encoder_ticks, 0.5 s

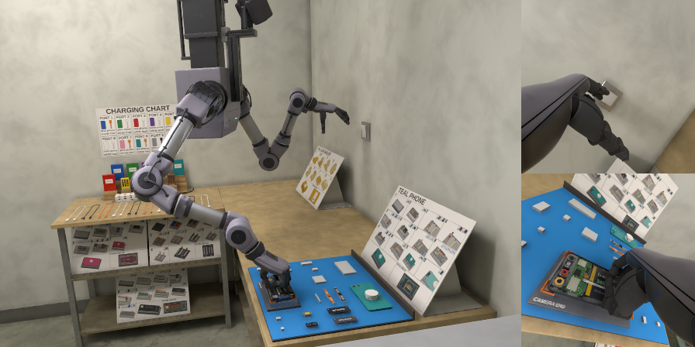R joints -35 38 105 32 -30 2, 298 -435 36, 1 0 -100, 99 14 1, 0, tips 15 39 106, 21 49 107, 5 44 71, -11 41 63, -27 38 57. L joints 18 14 140 0 -100 0, 481 344 444, 35 24 -91, -93 1 -35, 96, tips 15 12 123, 26 -105 124, 5 -106 125, -16 -106 122, -40 -102 103. Torso joints 570. Base. Camera 474 -1578 665, -18 96 -22, 98 17 -5
1653,2475,3239,2408,1707,2075,0,15,39,106,21,49,107,5,44,71,-11,41,63,-27,38,57,2254,2206,3639,2049,909,2048,96,15,12,123,26,-105,124,5,-106,125,-16,-106,122,-40,-102,103,570,0,0,2048

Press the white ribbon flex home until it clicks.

1668,2497,3267,2399,1668,2112,3,16,32,108,22,60,109,5,44,74,-11,40,66,-27,37,59,2256,2208,3639,2050,908,2048,96,15,12,123,26,-105,124,5,-106,125,-16,-106,122,-40,-102,103,570,0,0,2048
